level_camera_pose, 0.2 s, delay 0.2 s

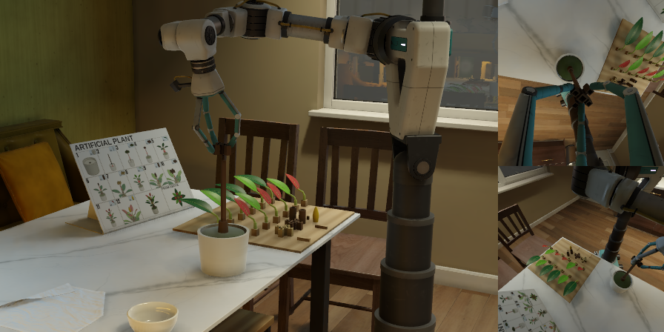R -76 356 1828, 16 97 20, 63 -26 73, 41, tips 0 -24 199, 23 14 199, -26 16 199. Base. Camera 698, 0 22 98, 100 -1 0
R481589707516597520563474573041t500500500i500500500m500500500 B500500500

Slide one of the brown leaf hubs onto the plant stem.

R481592707517597520563474573026t500506498i492497498m508494498
